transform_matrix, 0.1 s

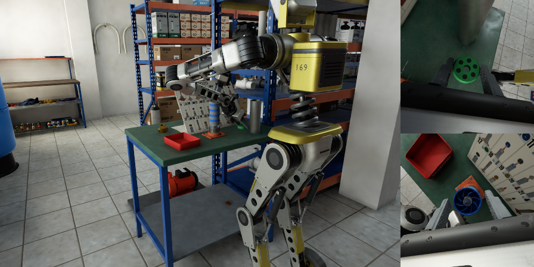R 443 90 205, 15 30 -94, 89 -45 0, 68. L 344 -18 65, 10 -70 -71, -99 -14 0, 52. Base. Camera -651 853 426, 81 -50 -30, -53 -85 -2
right matrix: 0.421 0.895 0.150 0.443 0.841 -0.447 0.304 0.090 0.339 -0.002 -0.941 0.205; gripper: 0.068
left matrix: 0.099 -0.990 0.099 0.344 -0.698 -0.140 -0.702 -0.018 0.709 0.001 -0.705 0.065; gripper: 0.052
base: 0.000 0.000 0.000

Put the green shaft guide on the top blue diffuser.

right matrix: 0.421 0.895 0.150 0.441 0.841 -0.447 0.304 0.089 0.339 -0.002 -0.941 0.211
left gripper: 0.049
